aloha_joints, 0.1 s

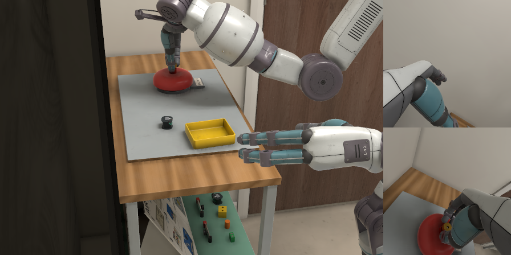R joints 38 -2 19 97 -52 -114 67, 613 -467 89, 0 1 -100, -34 -94 -1, 19, tips 22 36 153, 33 76 154, 9 75 155. L joints 9 23 11 121 63 -47 40, 628 241 241, 38 -86 -33, -92 -35 -16, 119, tips 21 13 152, 30 -130 154, 6 -130 154. Torso joints 554. Base. Camera 992 884 684, -27 -82 -51, -95 31 0
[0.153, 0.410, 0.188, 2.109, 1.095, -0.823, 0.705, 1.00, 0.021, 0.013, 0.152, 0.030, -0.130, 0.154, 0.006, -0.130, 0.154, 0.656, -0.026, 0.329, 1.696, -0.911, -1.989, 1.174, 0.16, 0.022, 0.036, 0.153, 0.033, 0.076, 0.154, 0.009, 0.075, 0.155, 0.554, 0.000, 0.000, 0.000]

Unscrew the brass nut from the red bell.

[0.155, 0.410, 0.188, 2.109, 1.095, -0.823, 0.706, 1.00, 0.021, 0.013, 0.152, 0.030, -0.130, 0.154, 0.006, -0.130, 0.154, 0.536, 0.068, 0.257, 1.840, -0.641, -1.864, 0.894, 0.00, 0.023, 0.061, 0.146, 0.032, 0.068, 0.151, 0.009, 0.065, 0.150, 0.553, 0.000, 0.000, 0.000]
